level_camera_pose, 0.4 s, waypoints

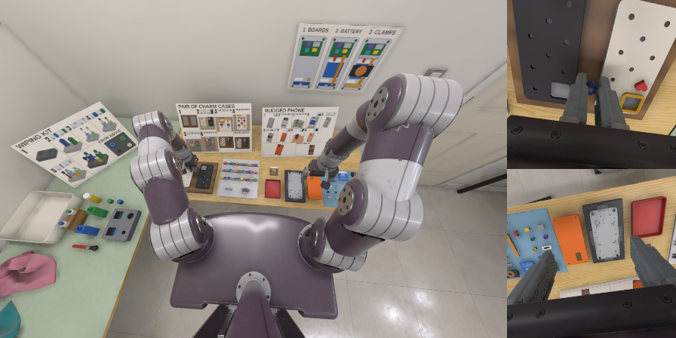R 265 659 312, 0 100 0, -100 0 6, 94. L -343 847 465, 1 100 0, -100 1 9, 15. Base. Camera 1709, 0 88 48, 100 0 0
R566665328500600500400500506094 L414712366501600500400501509015 B500500500

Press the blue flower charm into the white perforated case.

L407714366500600500400500508000
